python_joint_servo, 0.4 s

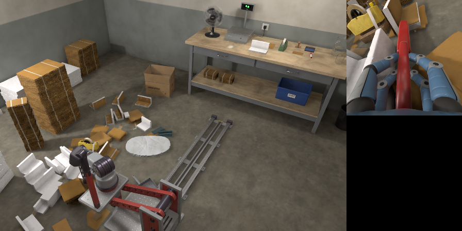R joints 15 104 80 42 -62 119, 794 -292 54, 44 -73 -52, -89 -27 -38, 15, tips 19 -16 146, 18 15 146, -18 4 145, -18 -5 146. Torso joints 26. Base. Camera -799 861 2169, 39 -69 -61, -87 -50 0
arm.servo_j([0.264, 1.822, 1.389, 0.733, -1.076, 2.083])
arm.gripper.move(0.015)
arm.move_thumb(0.019, -0.016, 0.146)
arm.move_index(0.018, 0.015, 0.146)
arm.move_middle(-0.018, 0.004, 0.145)
arm.move_ring(-0.018, -0.005, 0.146)
torso.move(0.026)
base.move(0.000, 0.000, 0.000)

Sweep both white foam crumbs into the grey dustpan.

arm.servo_j([0.242, 1.816, 1.362, 0.852, -1.045, 2.028])
arm.gripper.move(0.000)
arm.move_thumb(0.018, 0.013, 0.130)
arm.move_index(0.017, -0.027, 0.117)
arm.move_middle(-0.018, -0.033, 0.115)
arm.move_ring(-0.018, 0.032, 0.116)
